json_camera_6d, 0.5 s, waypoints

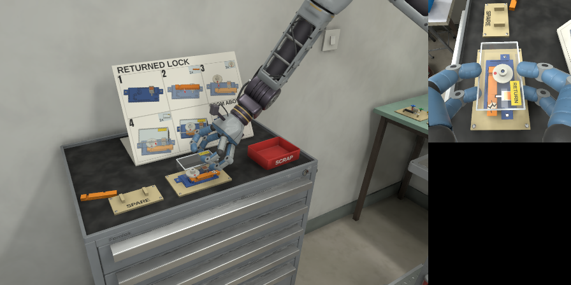R -37 47 876, -67 74 -2, -48 -42 77, 41, tips 18 -29 130, 18 29 130, -18 34 131, -18 -33 131. Base. Camera 525, 1 -88 -48
{"arm": {"position": [-0.037, 0.047, 0.876], "rotation": [-0.560, -0.525, -0.641, -0.482, -0.422, 0.768], "gripper": 0.041, "thumb": [0.018, -0.029, 0.130], "index": [0.018, 0.029, 0.130], "middle": [-0.018, 0.034, 0.131], "ring": [-0.018, -0.033, 0.131]}, "base": [0.000, 0.000, 0.000]}

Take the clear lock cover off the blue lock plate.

{"arm": {"position": [-0.008, 0.020, 0.921], "rotation": [-0.580, -0.564, -0.588, -0.392, -0.440, 0.808], "gripper": 0.042, "thumb": [0.018, -0.029, 0.131], "index": [0.018, 0.029, 0.130], "middle": [-0.018, 0.004, 0.118], "ring": [-0.018, -0.005, 0.119]}, "base": [0.000, 0.000, 0.000]}
